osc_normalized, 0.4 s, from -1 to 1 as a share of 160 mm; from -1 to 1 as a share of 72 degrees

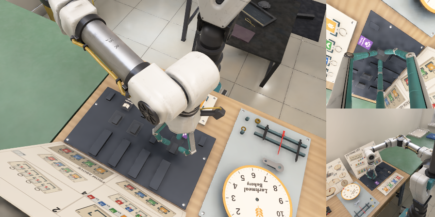R 508 101 47, 1 1 -100, 100 5 1, 28, tips 0 -19 199, 19 9 200, -19 9 200. Camera 739 167 644, -45 -23 -87, -51 86 4

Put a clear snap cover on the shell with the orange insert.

[-0.269, -0.017, 0.052, 0.117, -0.142, -0.001, 0.85, 0.000, 0.000, 0.000, 0.000, 0.000, 0.000, 0.000, 0.000, 0.000]
